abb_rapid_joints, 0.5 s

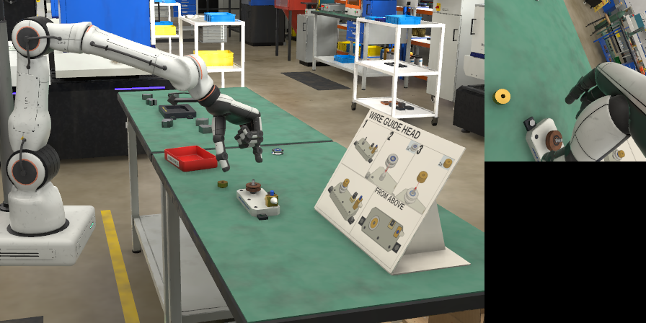R joints 6 -1 108 17 43 -83, 639 -3 104, 23 -24 -94, 74 67 1, 68, tips 22 5 177, 21 126 178, 9 62 105, -14 57 94, -30 55 84. Torso joints 358. Base. Camera 635 -1826 620, 0 96 -27, 100 0 0
MoveAbsJ [6.3,-0.7,108.2,16.8,43.3,-83.3], vmax, fine, tool0;
g_MoveTo 68.0;
Set_thumb [21.6,4.7,176.9];
Set_index [21.4,126.1,178.4];
Set_middle [8.8,61.8,105.3];
Set_ring [-13.8,57.5,93.6];
Set_little [-30.4,55.1,84.5];
Set_torso [357.6];
Set_base [0.0,0.0,0.0];

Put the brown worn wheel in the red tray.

MoveAbsJ [8.8,0.5,109.5,24.2,35.1,-98.1], vmax, fine, tool0;
g_MoveTo 64.2;
Set_thumb [21.3,7.4,176.4];
Set_index [21.4,125.2,178.4];
Set_middle [8.8,61.8,106.1];
Set_ring [-13.8,56.5,93.6];
Set_little [-29.9,55.6,84.9];
